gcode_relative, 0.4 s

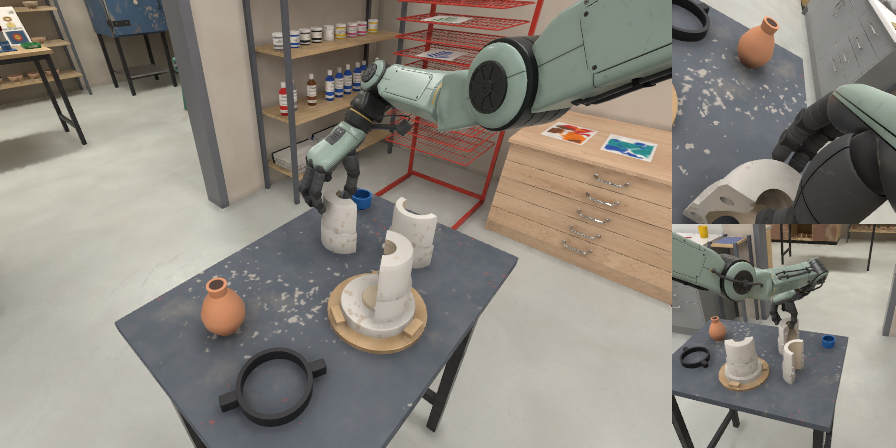R 710 -110 941, 0 0 -100, 24 97 0, 48, tips 19 23 148, 30 90 150, 8 90 149, -14 48 80. Base. Camera 211 344 1364, 59 -55 -59, -68 -74 1

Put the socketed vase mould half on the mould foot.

G91 G1 X0.1 Y-0.1 Z-2.1 A0.0 B0.0 C0.0 S41.9
M100 (thumb) -0.1 4.4 0.0
M100 (index) 0.0 -3.7 0.0
M100 (middle) 0.0 -3.7 -0.1
